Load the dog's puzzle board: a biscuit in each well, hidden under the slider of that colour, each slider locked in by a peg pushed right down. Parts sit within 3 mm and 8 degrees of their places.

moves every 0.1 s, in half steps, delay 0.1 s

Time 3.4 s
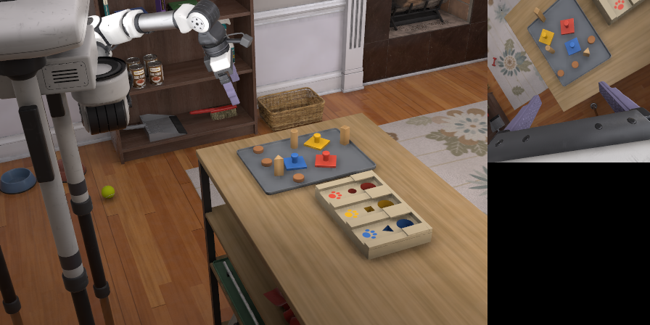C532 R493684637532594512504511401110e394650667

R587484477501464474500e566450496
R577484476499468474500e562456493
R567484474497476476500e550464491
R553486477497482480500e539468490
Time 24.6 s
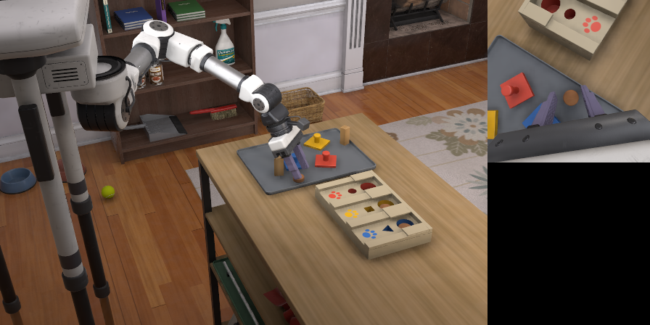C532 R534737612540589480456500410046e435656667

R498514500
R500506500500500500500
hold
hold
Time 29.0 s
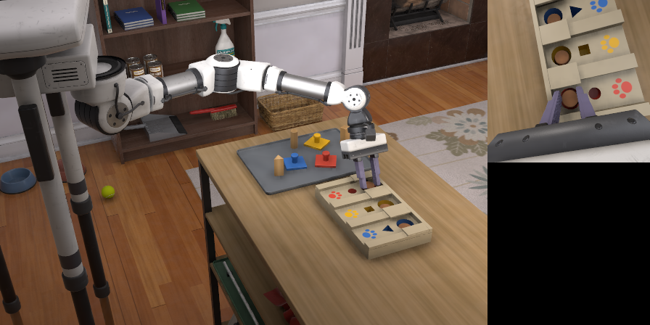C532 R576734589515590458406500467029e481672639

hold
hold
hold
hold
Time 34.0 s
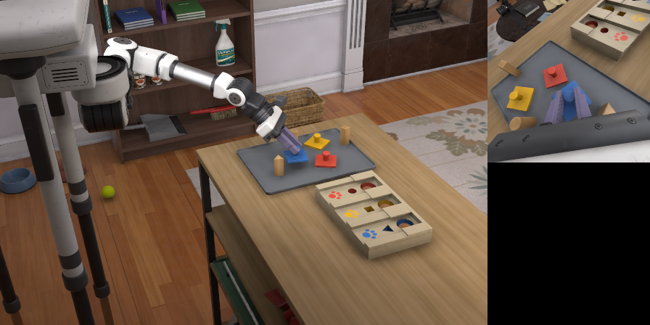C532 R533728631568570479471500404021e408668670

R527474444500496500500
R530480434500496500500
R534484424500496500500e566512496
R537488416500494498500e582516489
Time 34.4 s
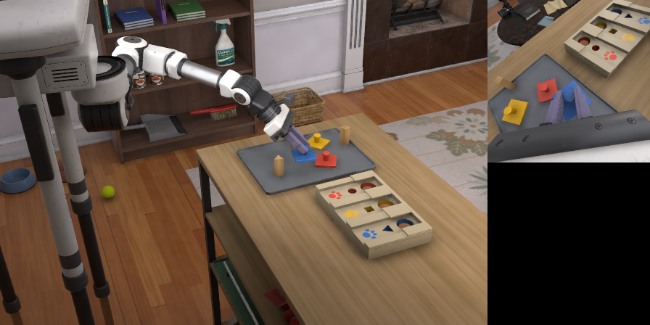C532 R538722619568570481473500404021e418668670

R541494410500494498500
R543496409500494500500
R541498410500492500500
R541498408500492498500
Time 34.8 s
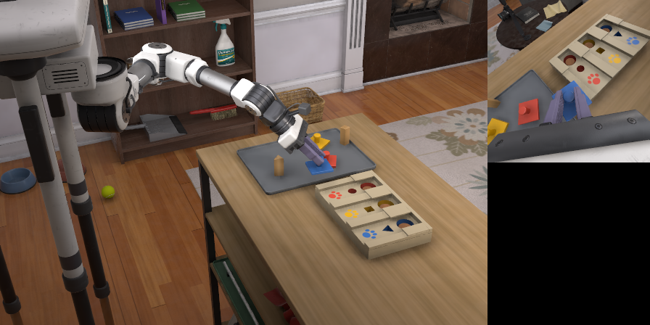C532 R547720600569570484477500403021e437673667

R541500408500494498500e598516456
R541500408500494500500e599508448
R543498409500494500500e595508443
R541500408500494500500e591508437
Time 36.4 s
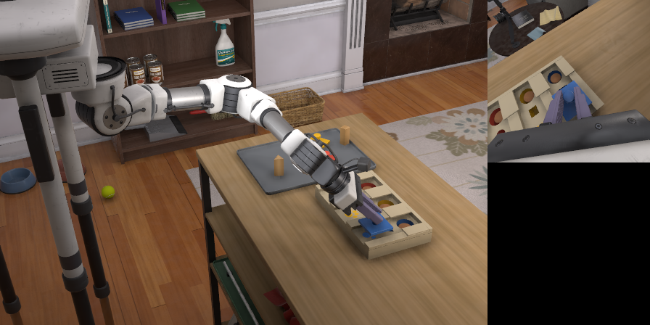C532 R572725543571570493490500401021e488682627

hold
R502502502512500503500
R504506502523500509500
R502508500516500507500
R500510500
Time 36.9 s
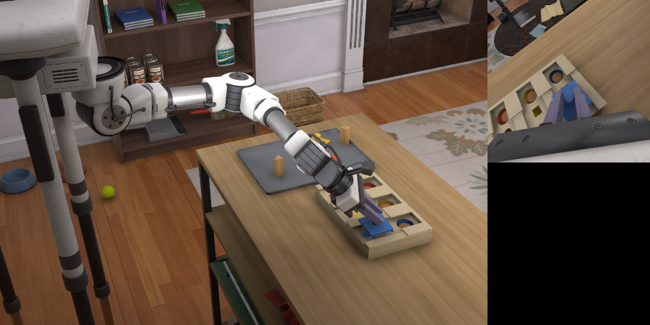C532 R573725543568573500490509401021e491679624

R500516498
R502520494496500498500e500506498
R500516498490500495500e491514513
R498510504484500493500
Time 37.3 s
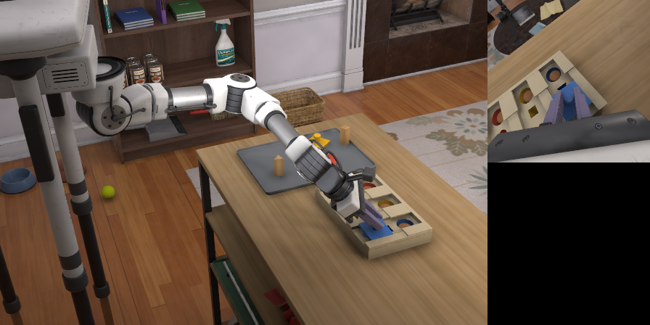C532 R573729542569573499490508401021e491679623

R498508504486500495500
R498506504492500498500
hold
hold
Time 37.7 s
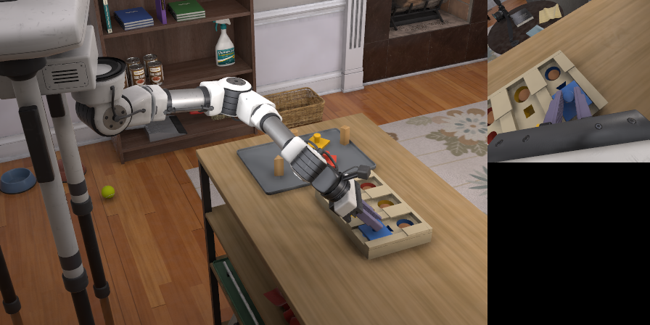C532 R573730543571570493490500401021e488684627

hold
R508502504
R516502507
R525502509
R533502512
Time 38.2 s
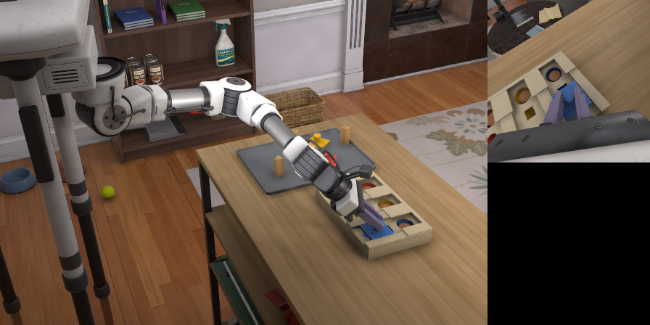C532 R574730544571570493490500401021e488683627

R539502514
R541502516
R543502516
R545504515
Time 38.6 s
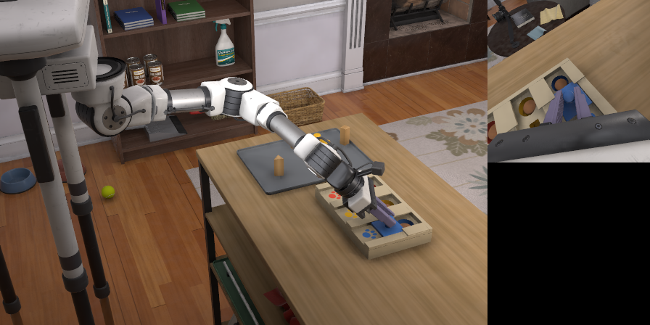C532 R582730547571570493490500400021e489683626

R539504514
R533504512
R523504509
R512504505500500500512
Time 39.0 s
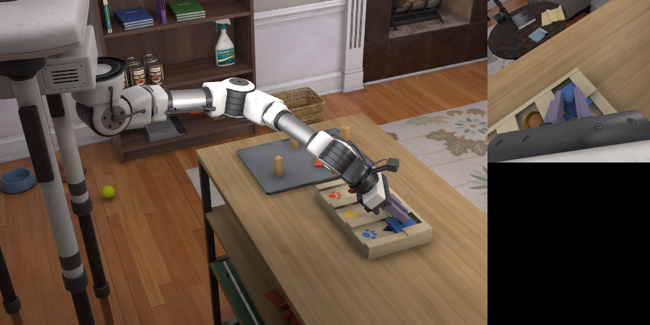C532 R590730550571570493490500400021e491682623

R506504502
hold
hold
hold
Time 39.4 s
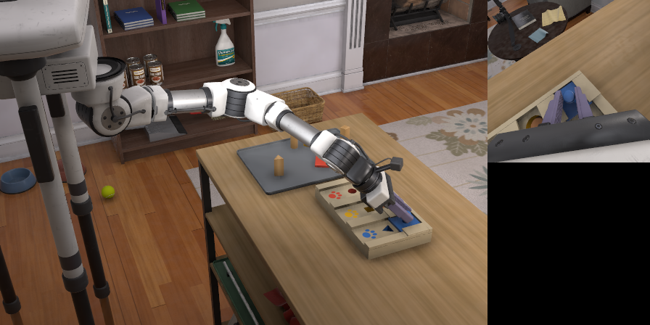C532 R592730550571570493490500400031e491683623

R500498500
hold
hold
R500482500
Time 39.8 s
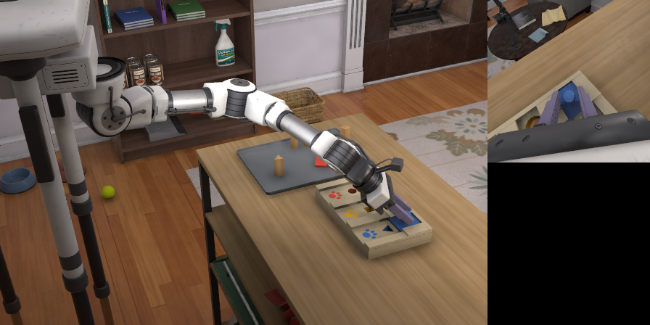C532 R592731550571570493490500400033e491683623

R498466502500500500510
R496464508e499476510
R493474516e493476518
R484482537500498500500e482488533
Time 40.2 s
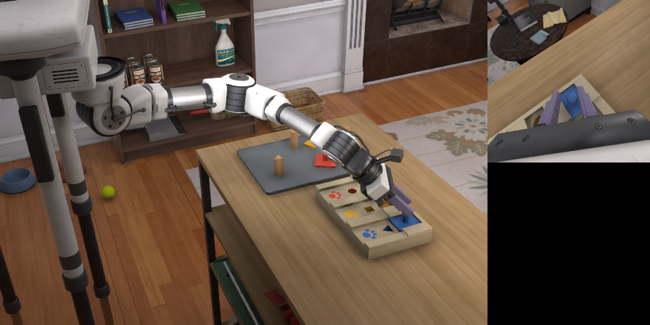C532 R592724551571570493490500400040e491679624

R475486555e471496548
R466492574500496500500e459496560
R461496586500496500500
R459498590500496500500
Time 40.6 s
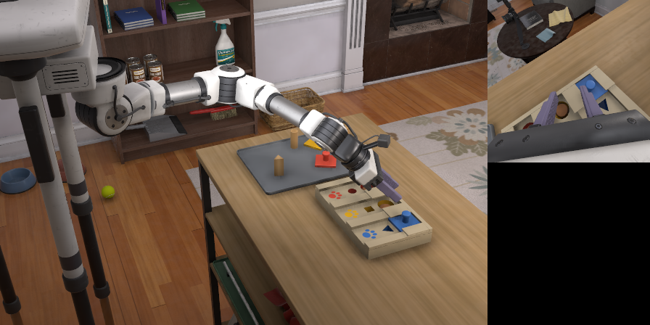C532 R586722565571570494492500400043e485677634

R459500592500494502500
R459502594500494502500
R459502594500494500500
R457500593500494500500e431494552
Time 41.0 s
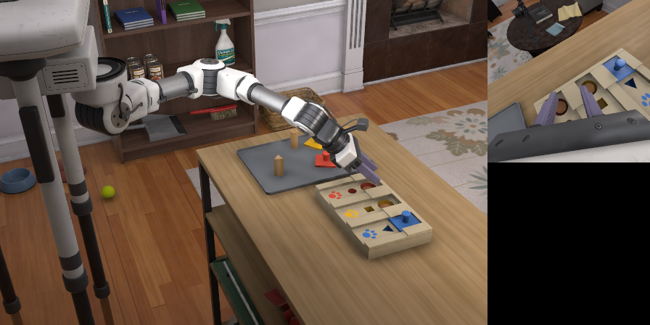C532 R577721586571570497496500400043e471678648

R457500593500494500500
R459500594500494500500
R459502594500494500500
R459502592500494500500
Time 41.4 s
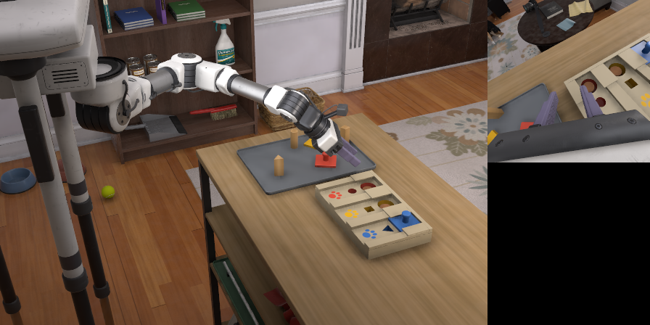C532 R568721606572570500501500400043e455677659

R457502593500494502500e428486530
R461506588
R464510580500496500500
R472518564
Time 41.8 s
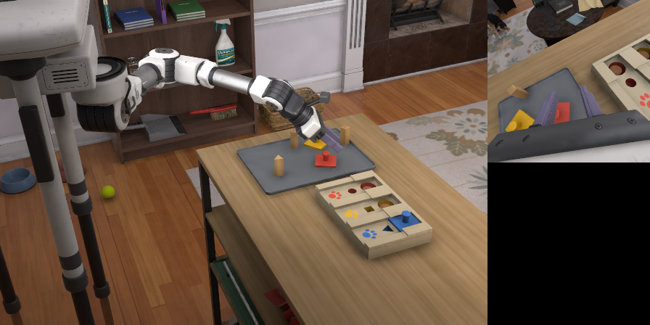C532 R559722626571570503504500400043e439676666

R479524547
R488526529500498500500
R495524514
R498516504
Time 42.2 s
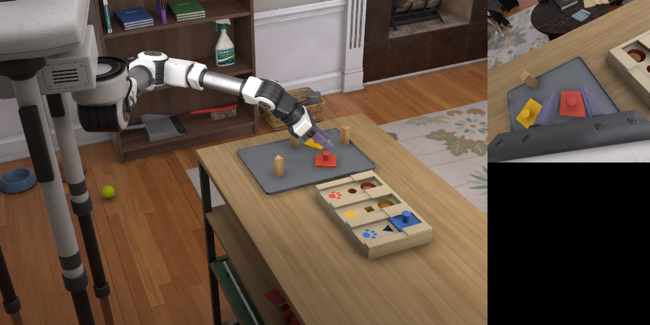C532 R555727635572570504506500400043e430678668

hold
hold
R500500500
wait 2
R500516500
R500532498
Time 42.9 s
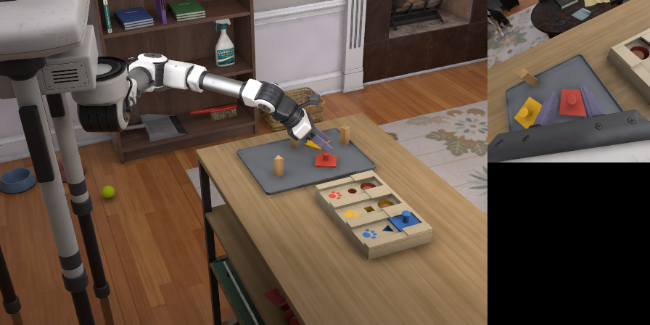C532 R555729635571570504506500400043e429680668

R500534498e504516496
R500528498500500500476
R500516500
R500508500
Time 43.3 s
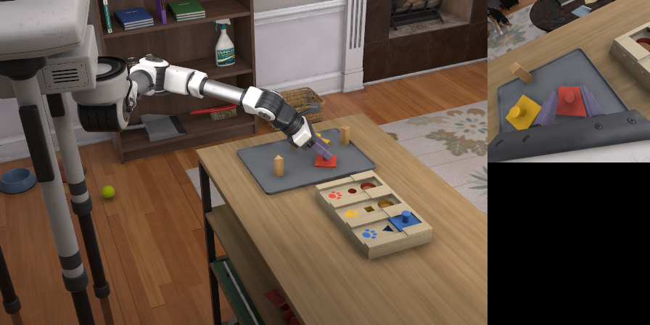C532 R555735635571570504506500400043e430683667

hold
hold
hold
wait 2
R500484500
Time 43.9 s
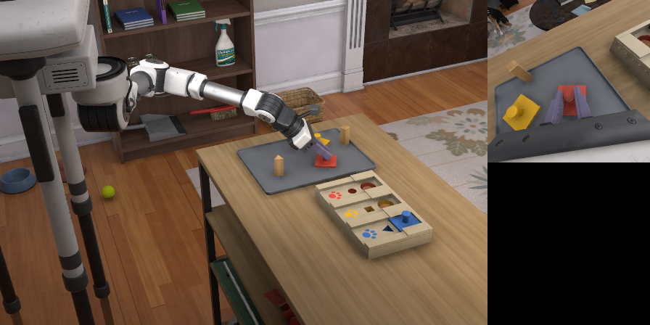C532 R555736635572570504506500400021e429684667

R500468498500498500500
R500460494500494500500
R499462488500492500500
R501466482500492500500
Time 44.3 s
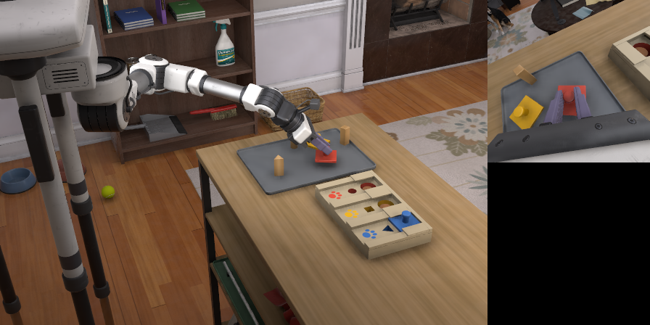C532 R555731635571570506508500400021e430681668

R503468474500490500500
R504472466500488500500
R504478458500488500500e538490492
R503484450500486500500
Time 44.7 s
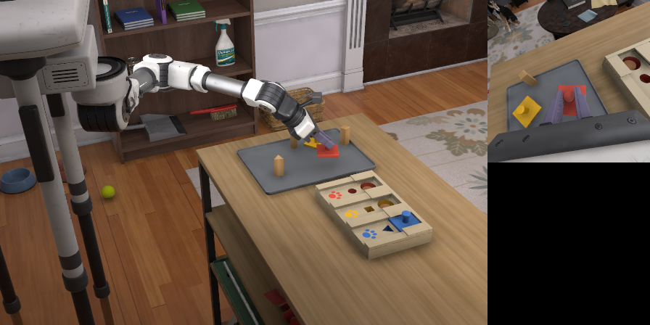C532 R555724629571570511516500401021e434680667

R503486444502484500500
R504490434502480500500
R504494426500476500500
R505498416500476500500
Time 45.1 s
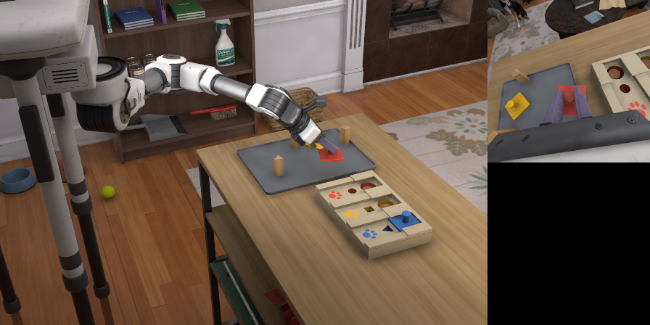C532 R556721617569570520528500404021e446680663

R505500410500474500500
R505502412500476498500
R505506418500480498500e583500439
R504510432500484500500e569482448
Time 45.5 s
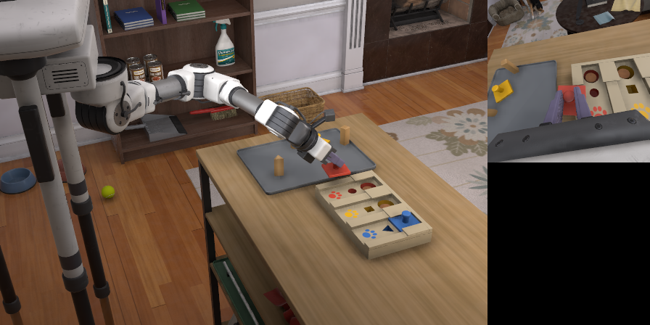C532 R556721598564570532545500411021e465683652

R503510450500488500500e552476459
R500514472e529478476
R499518490e513482489
R500510498e506480498
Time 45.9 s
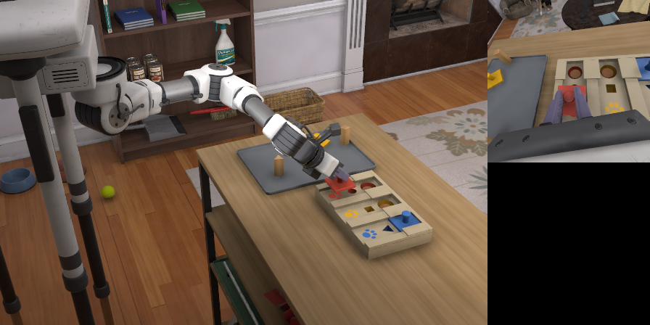C532 R557723586561570538553500415021e477679643

R500504500500500502500e504482500
Re504488498
hold
hold
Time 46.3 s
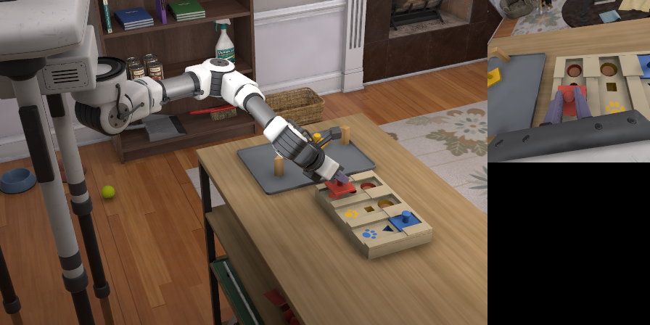C532 R557725586560570538553500416021e478676642

hold
hold
hold
R498500500
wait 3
R502502500488498495500
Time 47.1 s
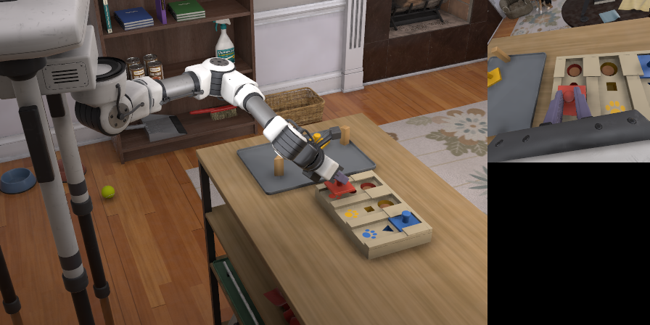C532 R557725586560570538553500415021e478676643

R504504500477498491500
R504508500484500495500
R502510500494500498500
R500516504500500500500
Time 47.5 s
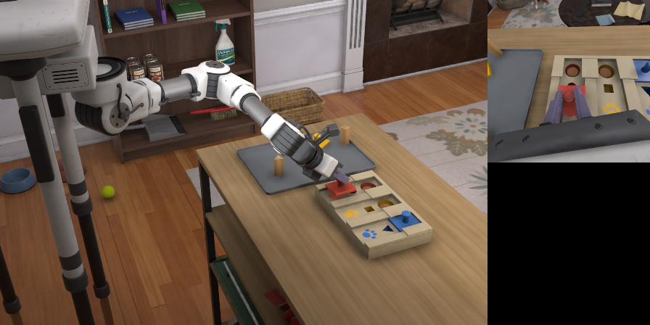C532 R557726586563572531554489416021e474679645

R498518506504500502500
R498514502510500503500
R502510496516500505500
R502508496514500505500
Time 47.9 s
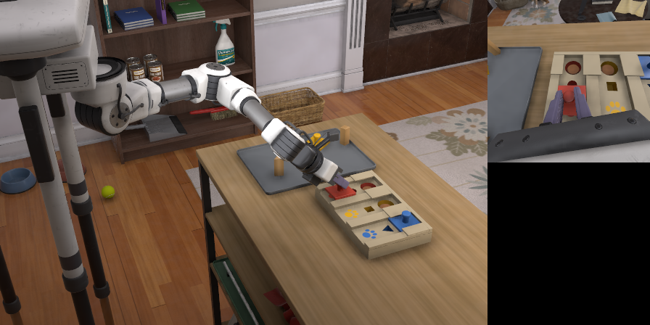C532 R557729586562571533554492416021e475680645

R502506496508500504500
hold
hold
R506504502
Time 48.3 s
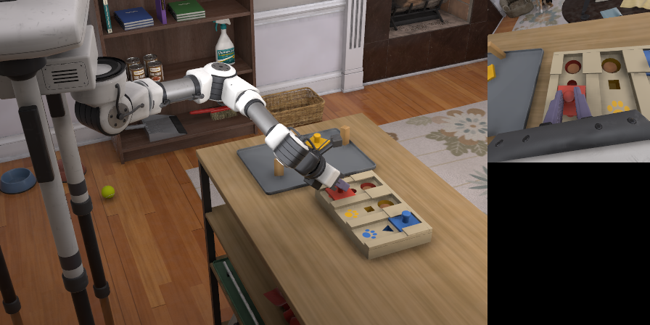C532 R557730586560570539554500416021e478679642

R516502505
R527502509
R533502512
R537504514
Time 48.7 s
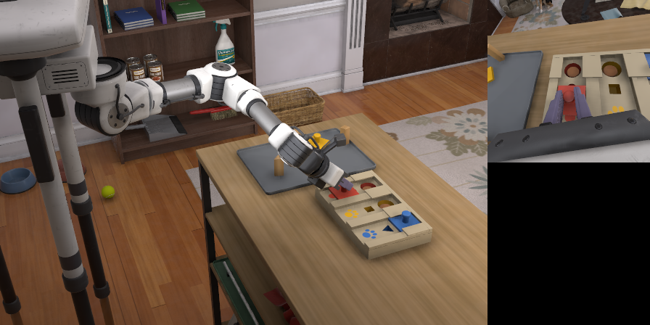C532 R561730587560570539554500416021e479678641

R541504516
R543504516
R545504515
R541504514
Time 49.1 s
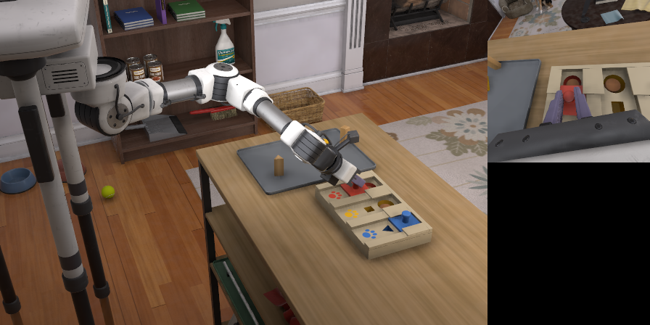C532 R569730590560570539554500416021e480678639

R533504512
R523504509
R512504505500500500512
R506504502
